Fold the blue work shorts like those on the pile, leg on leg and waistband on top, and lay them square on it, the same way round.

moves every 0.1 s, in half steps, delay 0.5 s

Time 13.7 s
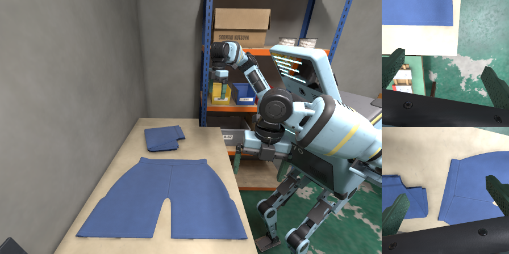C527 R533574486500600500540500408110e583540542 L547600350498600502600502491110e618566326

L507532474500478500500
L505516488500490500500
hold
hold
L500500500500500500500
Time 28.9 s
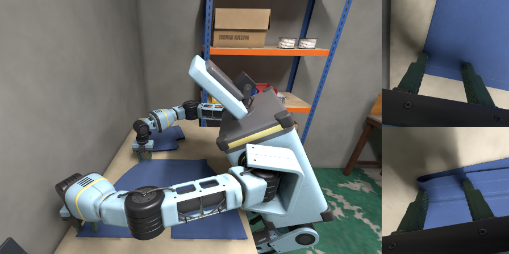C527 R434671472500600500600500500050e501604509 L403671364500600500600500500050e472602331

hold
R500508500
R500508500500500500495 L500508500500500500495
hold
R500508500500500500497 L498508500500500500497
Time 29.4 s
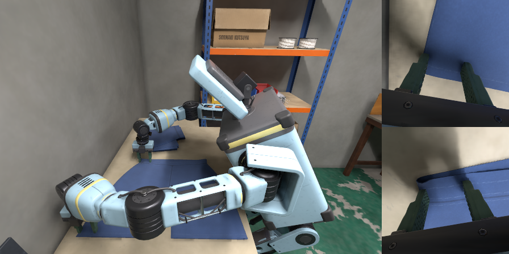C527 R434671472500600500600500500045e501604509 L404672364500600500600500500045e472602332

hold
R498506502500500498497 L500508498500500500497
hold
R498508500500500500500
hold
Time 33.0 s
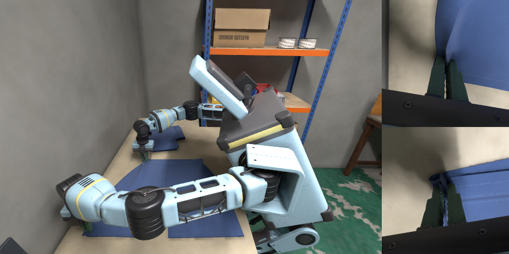C527 R434671472499600499600501500008e501604509 L404671365500600500600500500004e472602331

R500508502 L500510496
hold
hold
L500508498
hold
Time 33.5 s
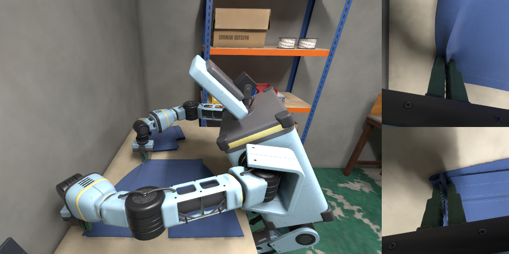C527 R434671472500600500600500500008e501604508 L404671365500600501600500500004e472602331

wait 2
R504504504500500500500 L502494496498502500500
R506496504500502502500 L506480498
R506490504 L508468498498502502500
R508486504502504504500 L512462497498502504500
R508482504500504506500 L514460499500504504500
R508478502500504506500 L516456501500504506500
R510476501500504506500 L518454501500504506500
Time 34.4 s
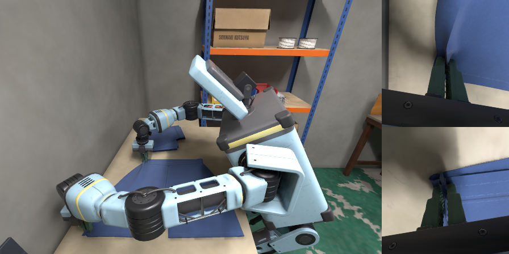C527 R434670472499600500600501500007e501604510 L404670365499600500600501499004e472601330

R512476501500504506500 L520454499500504506500
R510476503500504506500 L522452501500504506500
R510474501502504506500 L522450501500504506500
R512474501502504506500 L522450501500504506500
R512474501500504508500 L524450501498504506500
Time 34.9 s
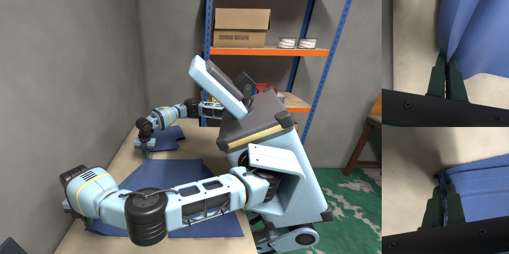C527 R437665472494600500600506496007e503601515 L408658365494600500600506496004e475595322

R512474501500504508500e511478519 L524450503498504508500e517474475
R514476503500504506500 L526452501500504508500e519472477
R514476501500504506500 L528454501500504506500e519480477
R516478501500504506500 L530456500500506506500e519486477
R516478501502504508500 L530458502500506506500
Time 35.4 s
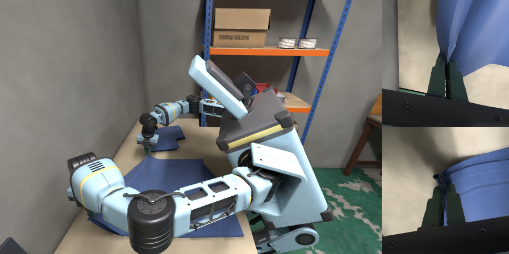C527 R440659472488599501599512493006e506597520 L414646365489599501599511493004e480589315

R516482503502504506500 L532462500500504506500
R516482501500504506500 L532466500500504506500
R516484501500504506500 L530470500500504504500
R514486501500504506500 L528472501500502504500
R512488501 L526474501500502504500
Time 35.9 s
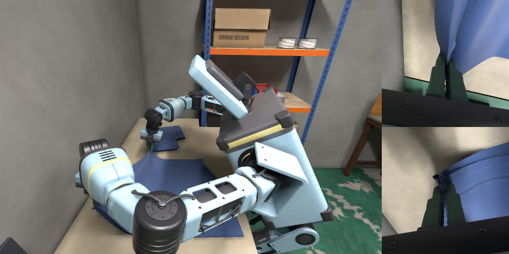C527 R444652472482598502598518489006e509592525 L421633365482598501598518489004e485584308

R512490501502502504500 L524480501500502504500
R512492501 L520484501500502504500
R506496502500502502500 L512492499
L504498500
R500500500
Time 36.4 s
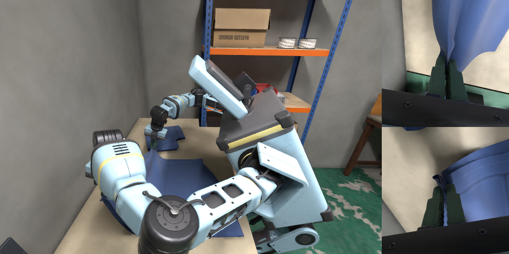C527 R448647472476597503596524486006e512590528 L431624366477597503596524486004e489582304

R500500500
hold
hold
hold
hold
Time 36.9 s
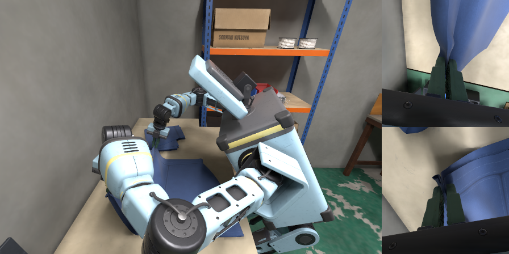C527 R450646473474597504595526485006e513589530 L433622366475597503596525485004e491582302

hold
B499499501
B496495505
B491490510
B485485515
B481480520
B477475524
B474470528
B471467531
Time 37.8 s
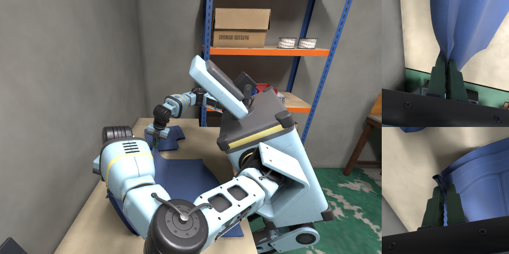C527 R451647472475597503596525487006e513589530 L436622365475597503596525486004e495582302

B469465534
B468464535
B467463536
B467463536
L500498500500500500500 B468464535
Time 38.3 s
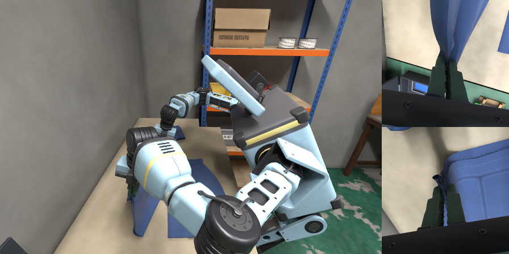C527 R463646471474597501597526497006e518589534 L460622363475597500597525497004e521582306

B470467532
B473470530
B476473527
B479477523
B483481518
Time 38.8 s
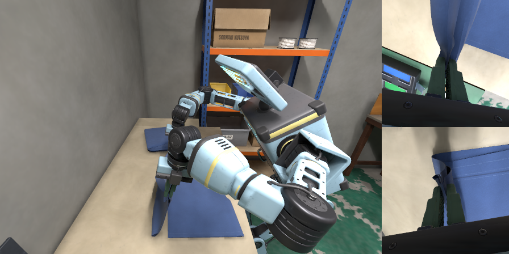C527 R477646470474597497596526509006e524589541 L487622363475597497596525508004e558582315

B488487513
B493492507
hold
hold
hold
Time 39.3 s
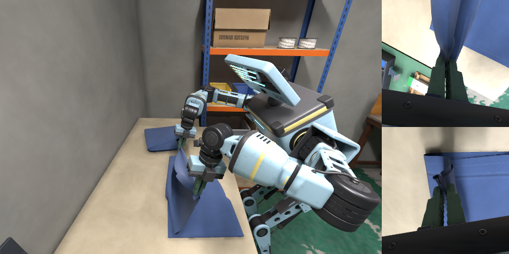C527 R487646471475597495595526518006e527589545 L508622365475597495595525518004e583582324

hold
hold
hold
hold
hold
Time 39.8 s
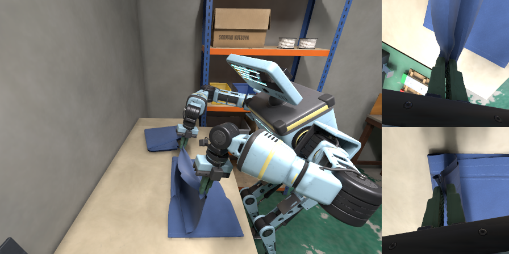C527 R488646471475597495595526519006e528589546 L510622365476597495595525519004e586582325

R496492501 L494490500500502500500
R491484501499502502500 L485480502499502502500
R487478500499504502500 L479474502499502502500
R485476502499504502500 L477474501499504502500
R485474502501504503500 L473472500499504502500
R483474501501504503500 L471468499501504504500
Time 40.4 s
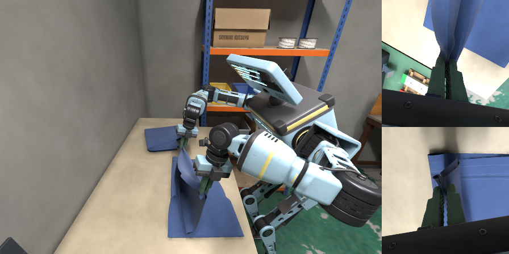C527 R488646471475597495595526519006e528589546 L510622365476597495595525519004e586581326

R483474501499504502500 L466468500501504504500
R480476502499506502500 L464470501499506504500
R479480502501506504500 L460474500499506504500
R479482502501506504500 L458476499499504504500
R479486502499506502500 L458482499499506504500
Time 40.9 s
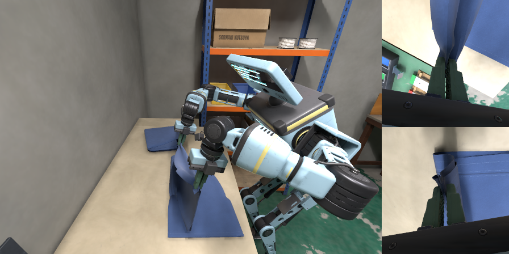C527 R484639471473596496595528515006e528586545 L503614366473596496595527515004e581579329

R479492502499506502500 L456488501499506504500
R479498502499506504500 L456494501501504504500
R479500502501504504500 L456498501501504504500
R479502502501504503500 L456498499499504504500e475490526
R480502502499504502500 L456498499499504502500
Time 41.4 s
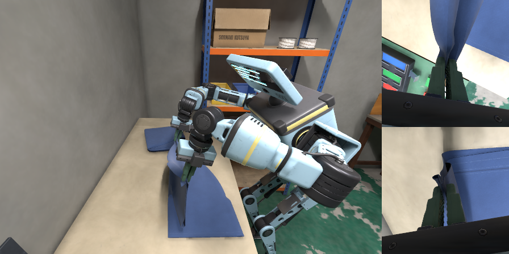C527 R479634472470595497595530511006e527584543 L493607366471596497595529511004e574576335

R482502503499504502500 L458498501499504502500
R483502501501504503500 L460500500499504504500
R484504499501504503500e499494489 L463498499499504504500
R487506500499504502500 L466498500
R487504500 L470500501499502502500
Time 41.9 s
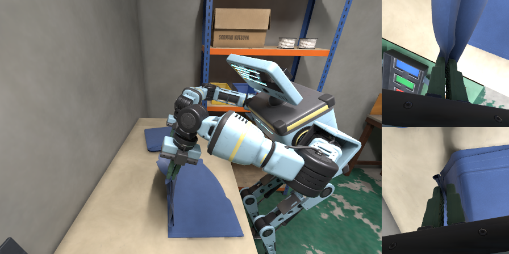C527 R473634472468595498595532506006e527585541 L481606366468595498595532506004e567574342

R489506501499502502500 L475500500
L485500500499502502500
hold
hold
R499500502
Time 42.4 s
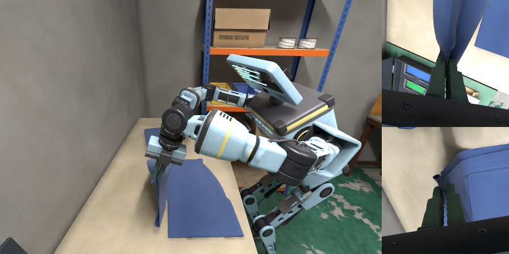C527 R468635472467594499594533503006e526585538 L470606366467594499594533503004e560575350

hold
hold
hold
hold
hold
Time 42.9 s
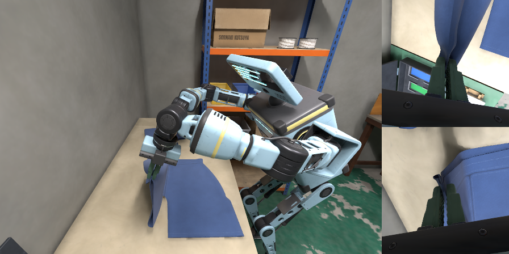C527 R468636472466594499594534502006e526585538 L468606366466594499594534502004e559575351

hold
hold
hold
hold
hold
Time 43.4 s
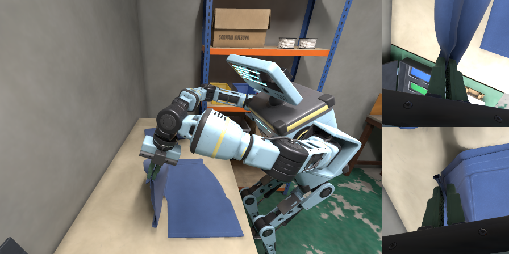C527 R468636472466594499594534502006e526585538 L468606366466594499594534502004e559575351

hold
hold
hold
hold
hold
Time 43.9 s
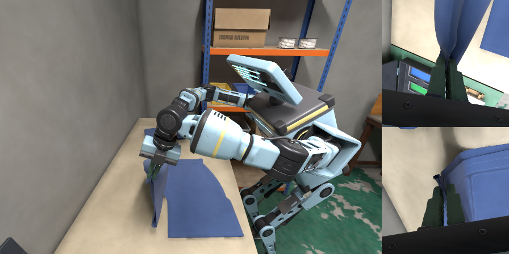C527 R468636472466594499594534502006e526585538 L468606366466594499594534502004e559575351

hold
hold
hold
hold
hold
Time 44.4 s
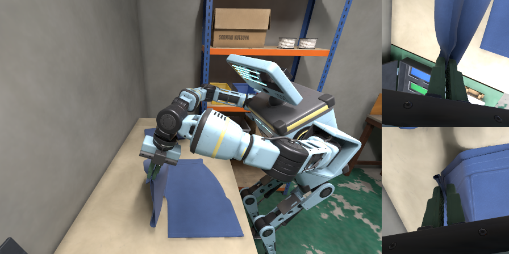C527 R468636472466594499594534502006e526585538 L468606366466594499594534502004e559575351

R506504500501500503500 L509500497499500502500
R511510499 L516504495
R511512497501500504500 L521510492501500504500
R511512497501500504500 L521516494501500504500
R511512497500500506500 L521520494499500504500
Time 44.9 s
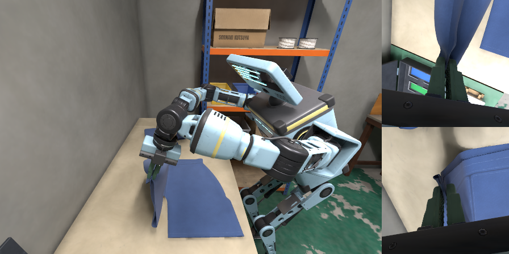C527 R468636472466594499594534502006e526585538 L468606366466594499594534502004e559575351

R511512499498500506500 L523524495499500504500
R513514500498500506500 L525526495501500504500
R513514498500500506500 L527526494501500504500
R514514496500500506500 L527528494499502504500
R515516498500500506500 L529530494499502504500
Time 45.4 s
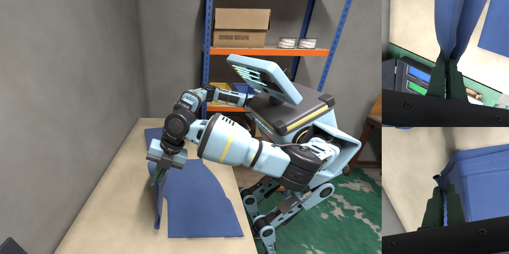C527 R471639471462592499592538503006e526586540 L473609365463593499593537502004e565577343

R515518500500500506500 L531532495501500504500
R515518498500500506500 L533532496500500506500
R517518499501500509500 L533534496500500506500
R517518499501500509500 L533536494501500504500
R517518499500500508500 L535536496501500504500
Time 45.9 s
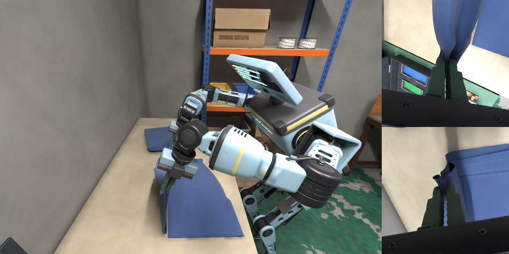C527 R474643471457590498590543502006e527588543 L480617363459591499591541501004e572581334

R517518499500498508500 L537536497498502506500
R517520499500498508500 L537538497498502506500
R517520499500500508500e499502502 L537538497500500506500e538512478
R519520500501500509500 L537538497500500506500
R519518500501500511500 L537536497500500506500
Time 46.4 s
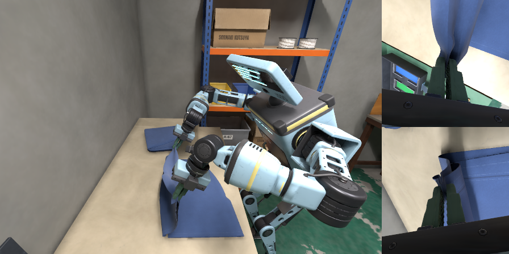C527 R479648470450587499587550503006e527590545 L490627362455589500589545501004e582587327

R519520500500500508500 L538538499500500506500
R518520502500500508500 L538540499500502506500
R518520502500500508500 L536538499498502506500
R518520502500500508500 L535538501498500506500
R518518502501500509500 L535538501500500506500
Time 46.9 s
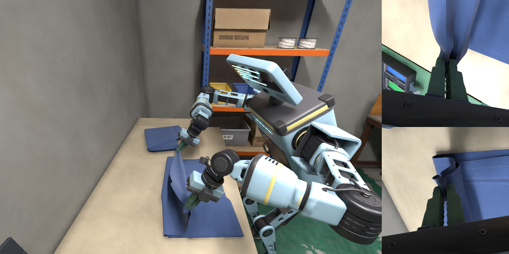C527 R484653470443582498582557503006e527592545 L500637362449586500586551501004e593592321

R516518501501500509500 L535538501500500506500
R516518501500498508500 L535534501500500506500
R516516503500498508500 L533534502500500506500
R516514503500500508500 L532534504
R516514501500500508500 L530532503499500504500
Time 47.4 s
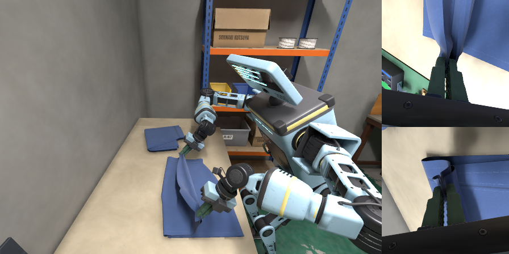C527 R489658470437577498577563503006e527596546 L510648362445583500583555500004e603597317

R514514502500500508500 L529528503498500506500
R514512502500500508500 L529528503500500506500
R514510502500500506500 L529526503500502506500
R514508502500500506500 L527522502
R511506504500500506500 L523520505499500504500
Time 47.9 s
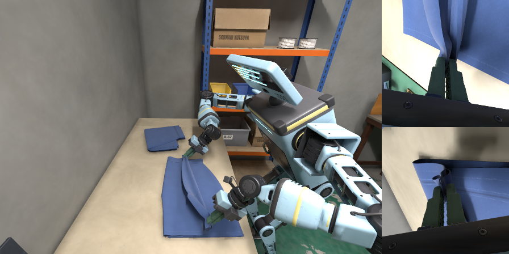C527 R494663471431572497572569504006e527600545 L519657363440580500580560500004e611601315

R509506505500500506500 L521518507
R509504505500500506500 L521514507499500504500
R509502505 L520508504
R509500505501500504500e499496496 L518506503501500503500
R507500504 L514504502501500503500
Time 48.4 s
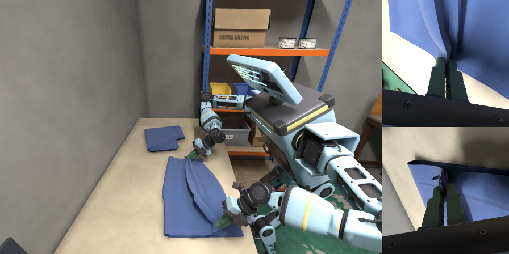C527 R497665471427568496568574504006e527603545 L526664364437577501577563499004e618603315

R504500501499500502500 L509502499499500502500
hold
hold
hold
hold
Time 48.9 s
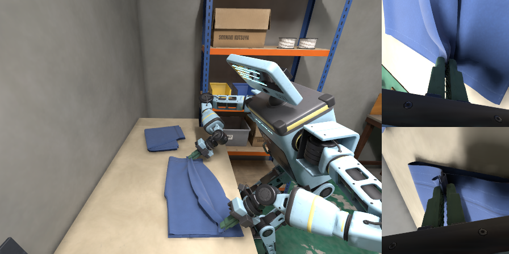C527 R500666472424565496565576504006e527603545 L531666366435576501576565499004e621603315

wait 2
R500494500501502498512 L500496500500500500514
R500490500501502498522 L500492500499500497524
R500490500501500498500 L502492501
R502492501501500496512 L502492501499500497508
R502492501501500496500 L502494501501498496500
R502494501499500496500 L502494501
R504496501500500494500 L504496501499500496500
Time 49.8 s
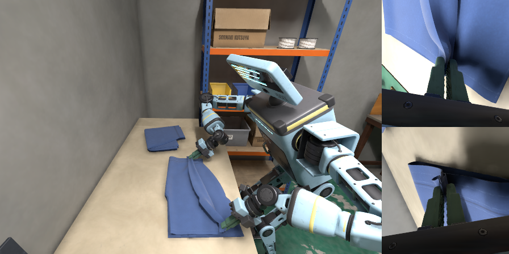C527 R500665472424565496565576503022e527602545 L532665365435576501576565499025e622603315

R508498500500500492500 L506498500499500491500
R513500500502500488500 L513502500500500487500
R519502500500500485500 L519502500500500485503
R525502500500500485500 L525502500500500485500
R529502501500500485500 L527502500501500484500
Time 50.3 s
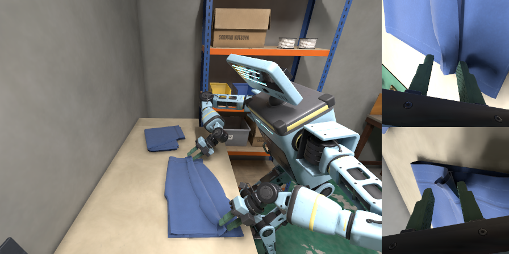C527 R501663472427568496568573504034e527601546 L532664365437578500578563499033e622603315

R532502499500500485500 L529502501499500483500
R532502499502500486500 L530500499499500483500
R532502498501500484500e499488497 L532500499501500484500
R535500496501500484500e498490499 L535500501500500481500
R538500499502500482500e500496500 L538500499500500481500
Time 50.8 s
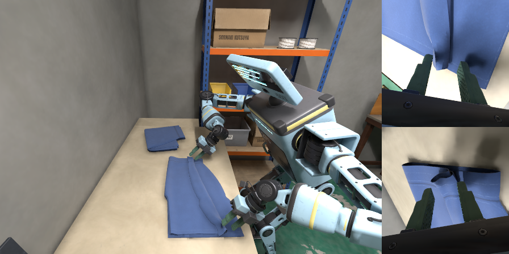C527 R506664472435576497576565504034e527600547 L537664365447585500585553499036e622602315

R538502499502500482500 L536498499500500481500
R534500500502500482500 L530498497500500479500
R529498501502500482508 L524496497500500481505
R522492503501498484500 L518490497500498485500
R517484505500496485508 L511484497501496490508
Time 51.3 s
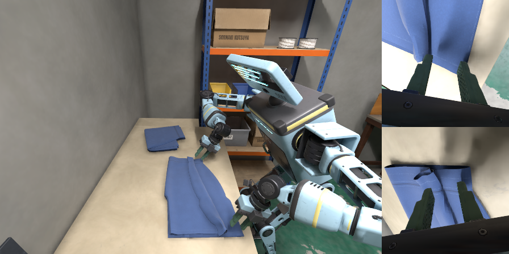C527 R515664472447585497585553505034e527599546 L546664365462592500592538499036e624601315

R515474505500496485500 L508472496500494492500
R513464504502496486506 L506462494500494492506
R511454505502496486500 L506454495500494492500
R508444507502496486504 L506446495500494494504
R506438506500496485500e508460515 L505438497500494494500
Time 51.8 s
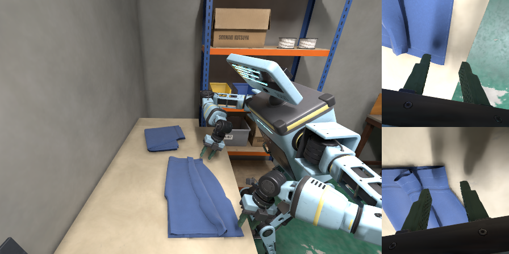C527 R523662473463593498593537507050e527597548 L553662364478597500597522501049e624600315

R505438506500496485500 L504438499500494494500
R503460503 L502462501
R502488501501498498500 L500488500
L498500499501500498500
hold
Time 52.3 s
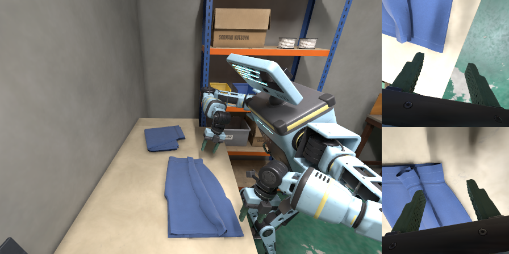C527 R526648474475597498596525511060e529590551 L555648363484599499599516506059e623599315

hold
R494500498501494498500 L495502503500494500500
R489500495503488497503 L488502505500486500503
R486500491503486497500 L482500505503482499500
R487502489503484497500 L480500504503482499500
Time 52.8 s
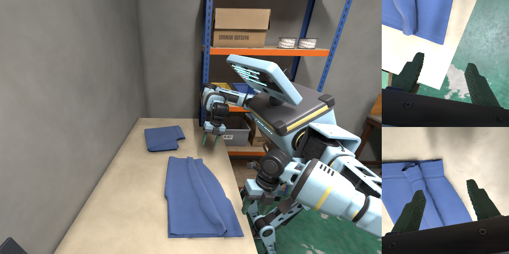C527 R526643474479598498597521512060e530587552 L555643363486599499599514508059e621598315

R485502489503482497500 L481500507503480499500
R485500489503480497505 L481500509503478499505
R485500489503480497500 L477500507503478499500
R483502486503478497500 L475500507503476499500
R481502486503476497500 L476502509505474497500
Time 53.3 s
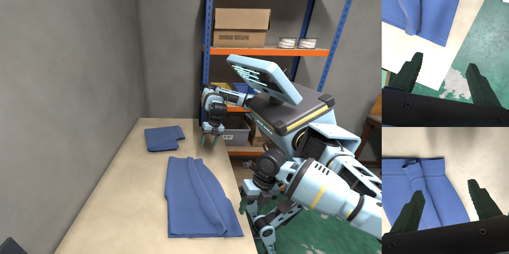C527 R524643473481598498596519521063e529588551 L552644364487599499598513518062e616597315

R479500485505476497504 L474502509505474497504
R479500485506476495500 L472502510503472497500
R480502483504474495500 L472502510503470499500
R478502485504472495500 L472502510504470499500
R478502485506472495505e495496477 L471502512505470497505
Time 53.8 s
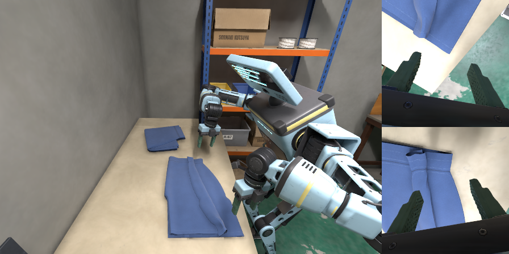C527 R520644470485599497590515540068e528589548 L546644366489599498592511539067e608597316

R476502482506472495500 L471502512503468497500e465490510
R476502482506470495500 L469502511503466497500
R476504482506470495500 L467502513504466499500
R476504482506470495504 L469504513505466497504
R476504482504470495500 L469504511505466497500
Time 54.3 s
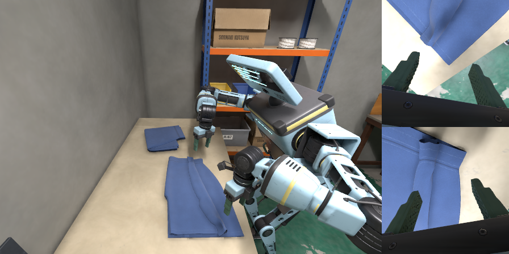C527 R514644466490599499578509562077e526589542 L538644369492600500578507563076e599597318

R475504480504468495500 L467504511505466497503
R473506479503468497500 L467506513503466499500
R474508477501468498505 L464508514501466498500
R472510476499470497500 L462510515499466497500
R470514476499470497500 L462514515499464497504
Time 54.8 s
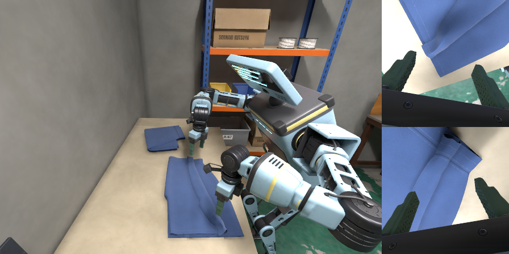C527 R507645461494600502557502582081e525590534 L530645372495600501553502584080e590596322

R470518474499468497500 L464518514501466498500
R472518475499470497504e499506468 L466520515501466498500
R476520478499470497500 L469520513499466497500
R477520480499470497503 L472520510499468497505
R481522486499472497500 L479520508501470498500e481498515
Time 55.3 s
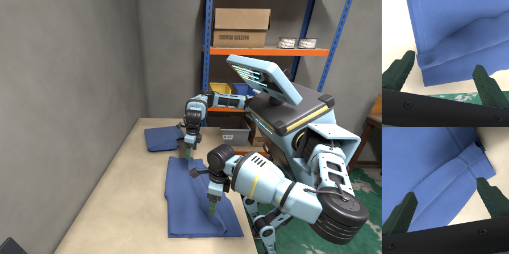C527 R499647455497600502531499595086e524593526 L520647376497600501523500597088e580596327

R487520488500474500500 L484520505500470500500e489500509
R492520491500480500500 L489518503500476500500
R495520494500486500504 L493522502500484500504
R494520498498490499500 L496520501500488500500
R497520497498492499503 L498520499500492500503
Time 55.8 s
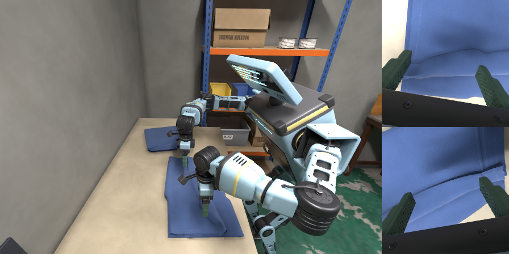C527 R492653448500600501502499600093e524596518 L511653379499600500491500600092e572597332

R496520499500494500500 L498520499500494500500
R498520499 L497520501500494500500
R498520499500496500500 L498520499500494500500
R499518497500494500504 L498518499500496500504
R501518498 L500518500500496500500
